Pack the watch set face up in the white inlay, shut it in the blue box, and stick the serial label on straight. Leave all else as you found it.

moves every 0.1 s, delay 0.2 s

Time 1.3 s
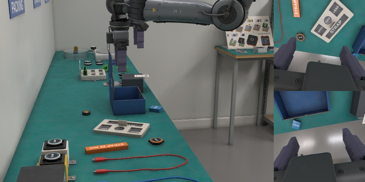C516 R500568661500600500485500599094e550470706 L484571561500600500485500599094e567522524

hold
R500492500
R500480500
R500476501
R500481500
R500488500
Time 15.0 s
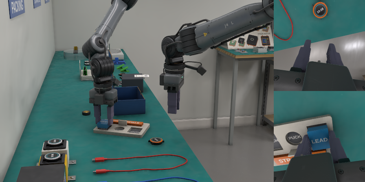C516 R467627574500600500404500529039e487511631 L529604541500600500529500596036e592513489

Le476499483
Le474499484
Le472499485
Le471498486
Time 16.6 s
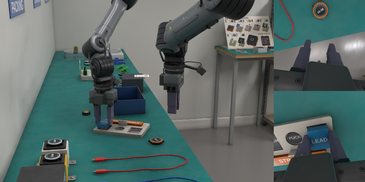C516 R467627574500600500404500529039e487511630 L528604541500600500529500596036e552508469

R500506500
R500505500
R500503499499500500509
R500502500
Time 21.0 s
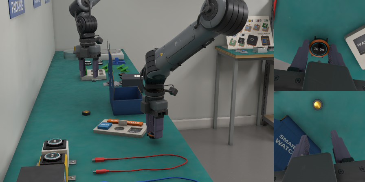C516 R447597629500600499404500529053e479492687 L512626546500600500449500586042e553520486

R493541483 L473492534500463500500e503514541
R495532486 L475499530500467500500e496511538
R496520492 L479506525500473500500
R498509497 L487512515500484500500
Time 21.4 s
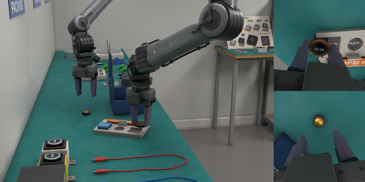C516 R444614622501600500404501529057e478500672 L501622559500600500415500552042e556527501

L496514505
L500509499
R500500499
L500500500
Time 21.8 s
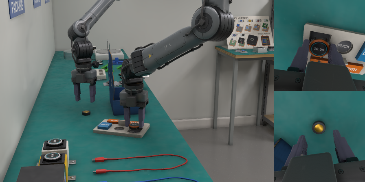C516 R443619620500600500404500529057e479503667 L496627566501600500404501528042e552529511

hold
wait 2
R500511500500500500493 L500501500
R500522500 L500502499
R501526499 L501504499
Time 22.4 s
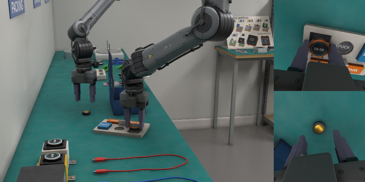C516 R443620619500600499404500529057e479503667 L496628566500600500404500529042e552529511

R499524499 L500506499
R499517500 L499505500
R500510501 L500503500
R500504501 L500502501
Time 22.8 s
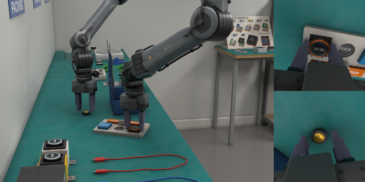C516 R443631619500600500404501529050e480507657 L496630565500600500404500529042e551529512

hold
hold
R500500500500500500482 L500499500500499500509
hold
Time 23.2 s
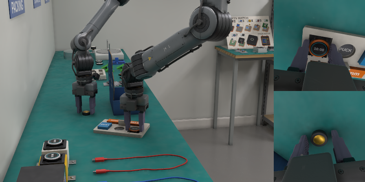C516 R443632620500600500404500529050e481508655 L496631565500600500404500529042e551529512

hold
hold
hold
hold
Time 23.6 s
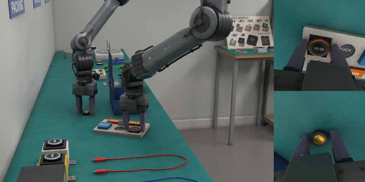C516 R443632620500600500404500529039e481508655 L496630565500600500404500528051e551529512

R500498499 L500499499
R500488497 L501489499
R500478493 L504478496
R502475480e492491507 L514475486
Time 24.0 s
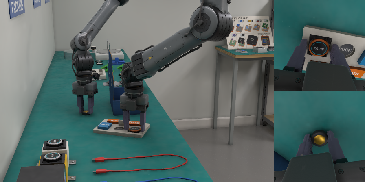C516 R444631619500600500404500529034e481508655 L496629565500600500404500528051e551529512

R505476464 L524476475
R507477454 L530479468e532490469
R507478456 L530480468e532487469
R507479457 L530481468e534485472
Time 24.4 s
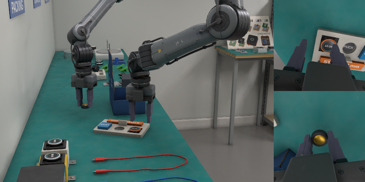C516 R445620608500600499404500529034e478505658 L503618558500600500404500528051e561527505

R510481457 L531481468e534482473
R519488460 L531481468e533479474
R528496464 L529482470e530478475
R537507472 L524486477e522482481
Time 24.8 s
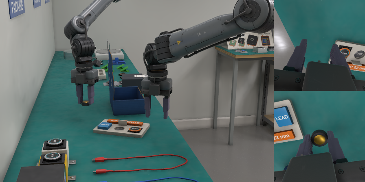C516 R449611588500600499404500529034e477504649 L517609544500600500404500528051e576521492

R541513478 L515491485e514487487
R543515482 L506496494e507494494
R542516482 L502499498e502499498
R536521484 Le501500500
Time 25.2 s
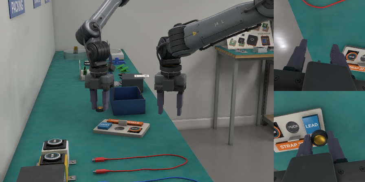C516 R466615576500600500404500529034e481508641 L525604535500600500404500528051e586512483

R529525488
R516522493
R505517498
R499509500
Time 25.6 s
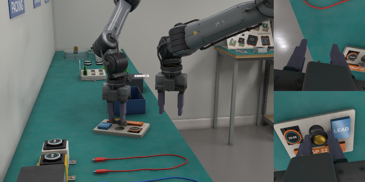C516 R481624570500600500404500529034e489514635 L526604534500600500404500528051e587512483

hold
hold
hold
R501501500
R502502500
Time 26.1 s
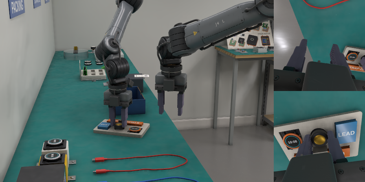C516 R481628570500600500404500529034e491515632 L526604534500600500404500528051e587512483

R502504500
R501505500
R500504500
R500502500500500500509
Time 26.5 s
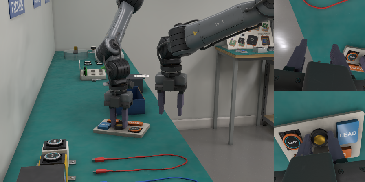C516 R481629570500600500404500529034e492515632 L526604534500600500404500528051e587512483

R500501500
hold
hold
R499498500
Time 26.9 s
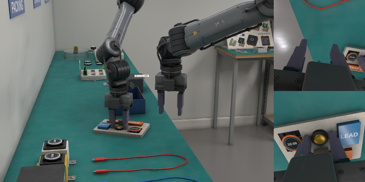C516 R481630570500600500404500529043e492515631 L526604534500600500404500528051e587512483

R499490500
R499480500
R500471501
R500465501e488494516
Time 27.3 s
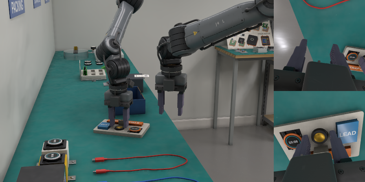C516 R481627570500600499404500529043e492515632 L526604534500600500404500528051e587512483

R500461500e488493513
R500462499
R500471500
R500481500501500500500
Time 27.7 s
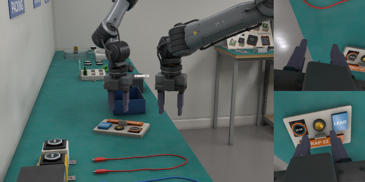C516 R481611570500600499404500529043e487513640 L526604534500600500404500528051e587512483

R500490500
hold
hold
hold
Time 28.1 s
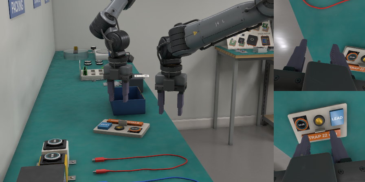C516 R481603570500600500404500529043e485512642 L526604534500600500404500528051e587512483

hold
hold
hold
R501500499
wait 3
B498498500
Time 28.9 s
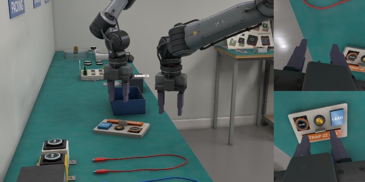C516 R481604570500600500404500529043e485512641 L526604534500600500404500528051e587512483

B494491499
B489481497
B483472496
B478464495
B474456495
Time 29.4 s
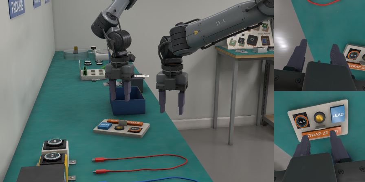C516 R483604574500600500404500529043e487512646 L527604538500600500404500528051e588512487

B471450494
B468447493
B467446493
B467446493
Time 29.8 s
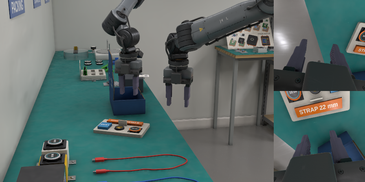C516 R491604596500600500405500531043e497512667 L535604560500600500405500530051e595512507

B468447493
B470450494
B473455494
R500500499 B477462495
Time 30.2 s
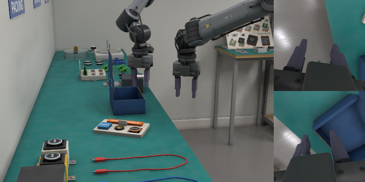C516 R503604624500600500406500533043e510512695 L545604587500600500405500532051e604512532

B482470496
B487478497
B493488498
hold
